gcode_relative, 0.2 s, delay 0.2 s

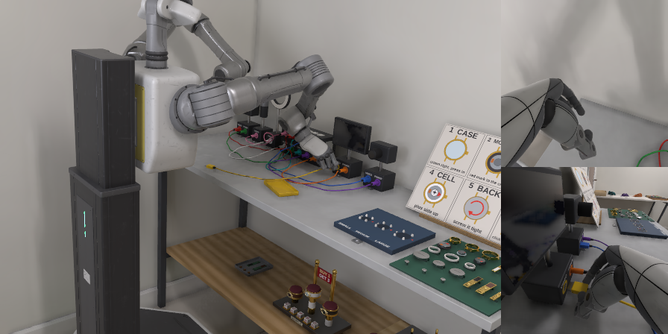R 717 -113 30, 51 -6 -86, -13 -99 0, 5, tips 17 37 122, 18 67 123, 7 49 67, -12 47 59. L 453 322 193, 44 37 -82, 65 -76 1, 17, tips 16 -28 123, 17 -74 124, 7 -47 80, -11 -43 71. Base. Camera -717 -1392 655, 60 73 -32, 78 -62 6

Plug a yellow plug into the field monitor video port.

T1 G91 G1 X0.6 Y1.3 Z0.4 A0.3 B0.7 C1.9 S0.0
T2 G91 G1 X0.0 Y0.0 Z0.0 A0.0 B0.0 C0.0 S16.2
